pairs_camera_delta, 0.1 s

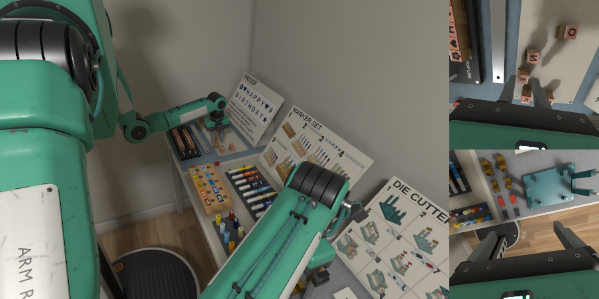R 132 228 493, -1 81 59, 34 56 -75, 110. L -37 -47 1241, -1 80 60, 94 -19 27, 32. Base. Camera 740, 1 -81 -59

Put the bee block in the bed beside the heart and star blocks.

R: position x=+0 y=+0 z=+0 rotation rx=+0.0 ry=+0.0 rz=-0.1 | L: position x=-1 y=+12 z=+9 rotation rx=-0.3 ry=+0.3 rz=+0.2 | base forward=+0 left=+0 turn_left=+0.0
